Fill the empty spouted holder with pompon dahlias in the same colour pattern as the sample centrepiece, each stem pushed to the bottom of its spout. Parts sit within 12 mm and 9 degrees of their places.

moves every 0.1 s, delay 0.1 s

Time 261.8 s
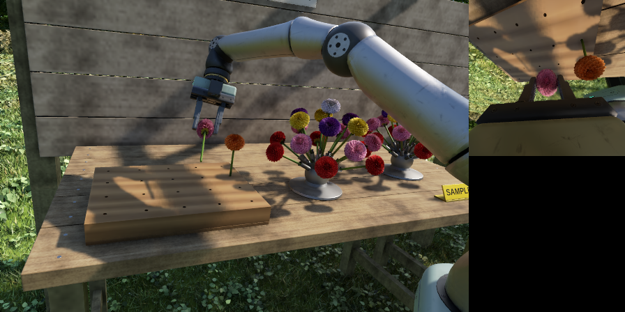C518 R484545446488588453597521515042e552491407

R529472526514475504500
R528474526514475503500
R526476525514475503500
R526479524514474502500
R526485524513473500500
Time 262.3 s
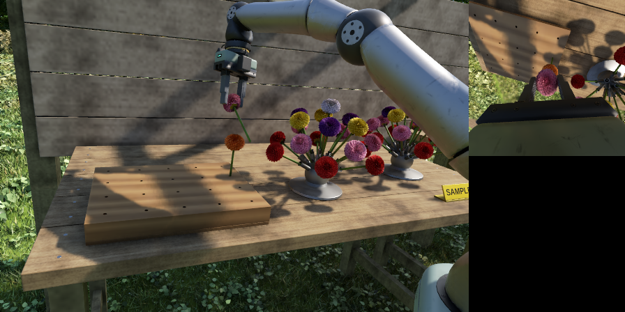C518 R500529461497597474576519562042e558486407

R525492523512473498500
R525502519512474497500
R527515515511475496500
R529526509508480496500
R529533503505487497500e522479489
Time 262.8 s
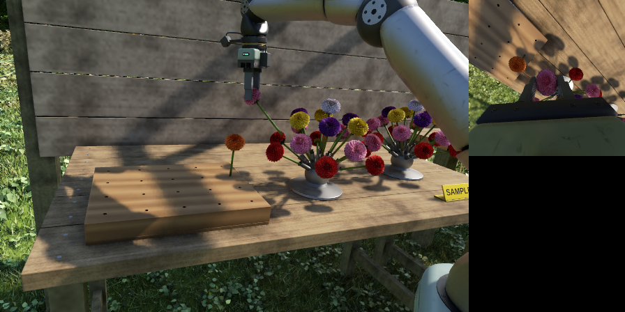C518 R514528473507600498536499593042e565476402

R524528498503494498500
R517518498
R509510498500500500500
R504504499
hold
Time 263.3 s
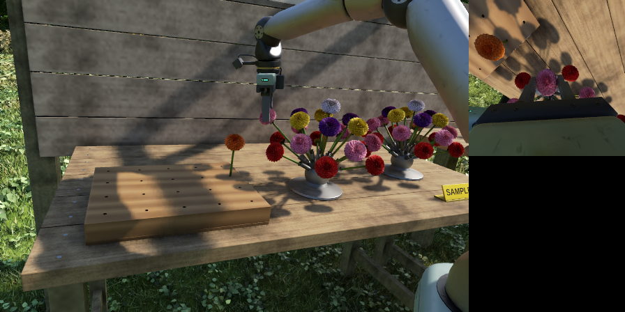C518 R525541473510599505524493597042e573469399

hold
hold
R501501500
R504503499
R506505499
R507507499
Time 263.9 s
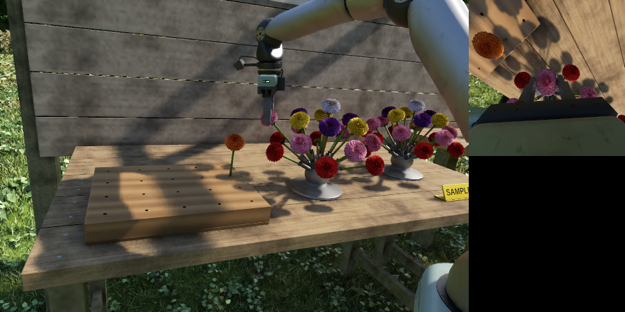C518 R526542473510599504524493597042e573469398

R508508498
R510509497
R512510498
R512511498
R509509498
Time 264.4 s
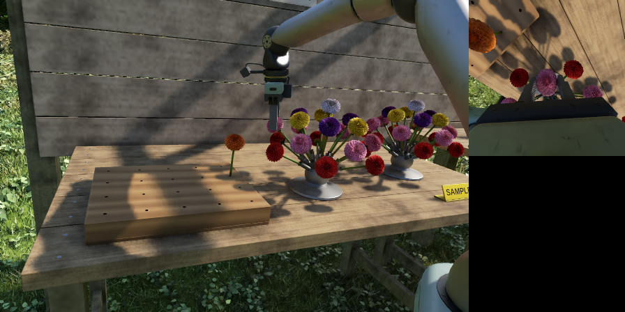C518 R531546472510599504524493597042e576467397

R505505499500500499500
hold
hold
hold
R500500500500500500521
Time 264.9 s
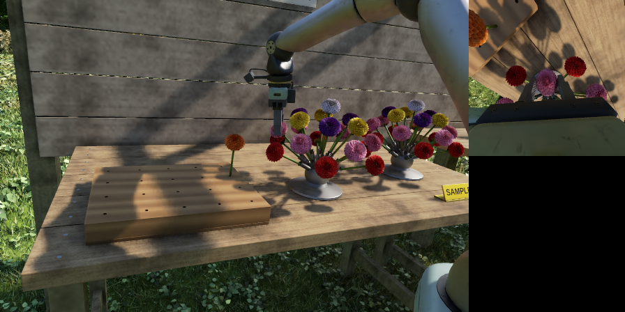C518 R534549472511599504524493597042e577466397

hold
hold
hold
hold
hold
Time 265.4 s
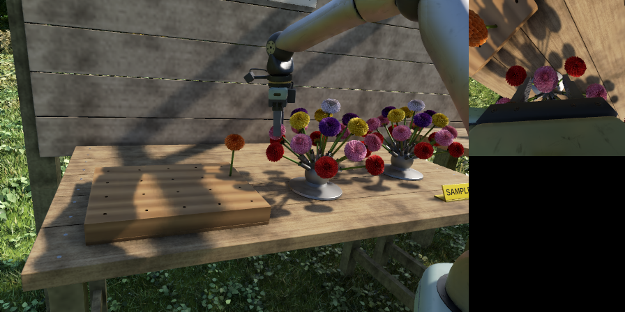C518 R534549472511599504524493597063e577466397

R500499500
R500498500
R499494500
R499488499
R498481499
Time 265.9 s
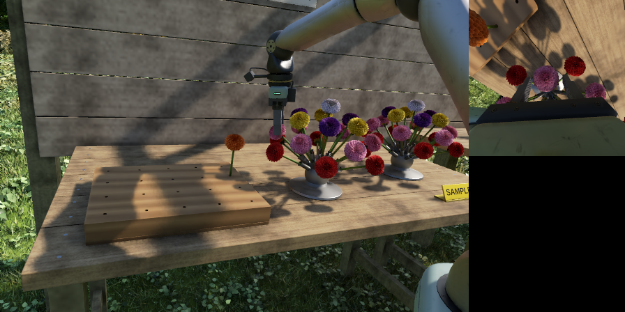C518 R534548472511599504524493597063e577466397

R497474499
R495467499500500500540
R492459498500500499540
R489455495499500500539
R486454491499500502500
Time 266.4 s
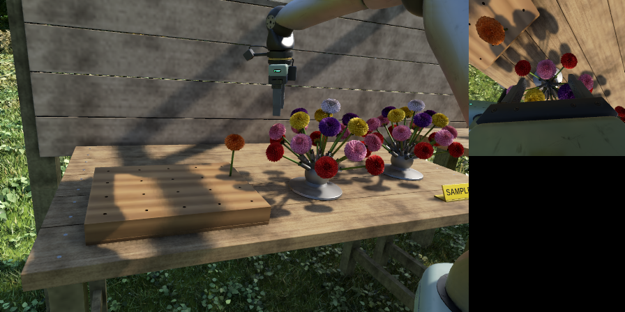C518 R532532471511599505524493597101e576465394

R486457490499500503500
R488462491499500503500
R492472494499500502500
R495482496
R497491498
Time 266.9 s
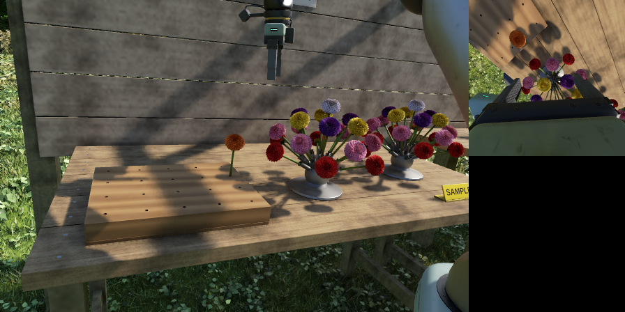C518 R525510466507600503524496597109e575464393

R499496499
hold
hold
hold
hold
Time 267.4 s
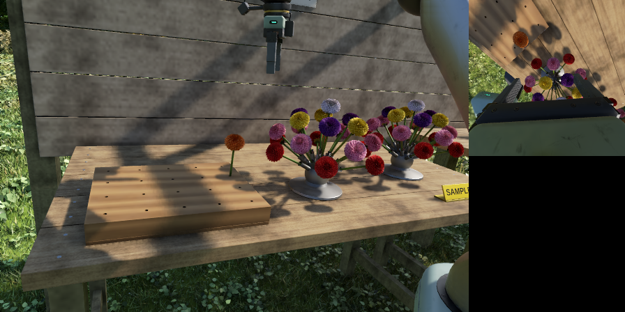C518 R524507465507600503524496597109e574465393

hold
hold
hold
hold
hold
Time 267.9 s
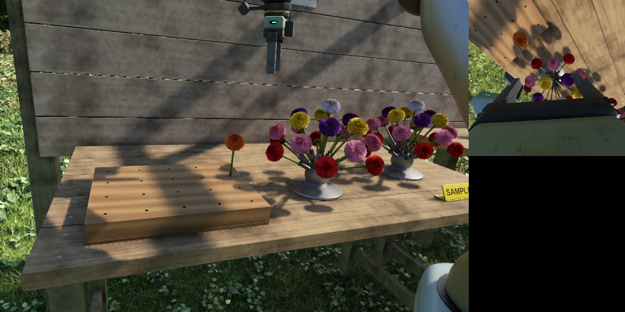C518 R524507465507600503524496597109e574465393

done
